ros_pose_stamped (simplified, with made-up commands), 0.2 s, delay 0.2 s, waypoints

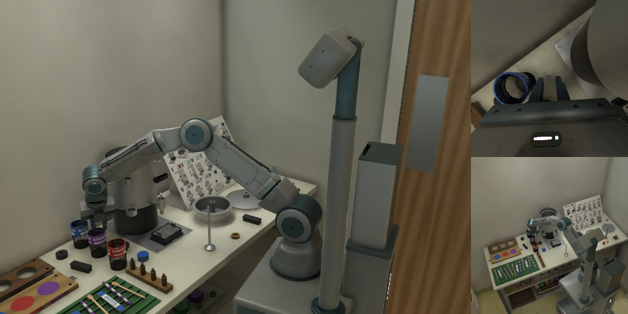R 722 116 54, 26 -22 -94, -64 -77 1, 23. Base. Camera -273 1097 842, 41 -83 -38, -90 -44 -1
pose: {position: {x: 0.7222, y: 0.1162, z: 0.0538}, orientation: {x: 0.926, y: -0.336, z: 0.162, w: 0.062}}
gripper: {position: 0.0233}
base: {forward: 0.0000, left: 0.0000, turn_left: 0.000}

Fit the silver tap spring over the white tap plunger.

pose: {position: {x: 0.7289, y: 0.1139, z: 0.0388}, orientation: {x: 0.926, y: -0.336, z: 0.162, w: 0.061}}
base: {forward: -0.0001, left: 0.0000, turn_left: 0.000}
